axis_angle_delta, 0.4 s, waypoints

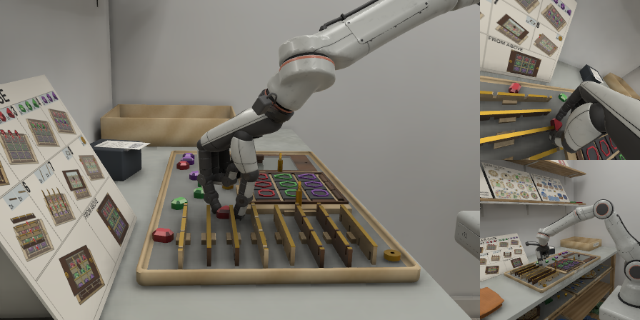R 722 82 37, 1 0 -100, 80 -60 1, 14, tips 21 39 178, 22 86 178, 9 62 102, -14 57 90, -30 56 81. Base. Camera 765 954 332, -7 -97 -23, -100 7 2

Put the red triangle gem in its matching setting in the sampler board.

position: 0.0 -0.2 1.5; rotation: -0.50 -0.42 0.76 0.6; gripper: 0.0; thumb: 0.1 1.1 -0.2; index: 0.1 -0.6 -0.1; middle: 0.0 0.0 -0.6; ring: 0.0 0.1 -0.6; little: 0.0 0.1 -0.4
base: 0.0 0.0 -0.1
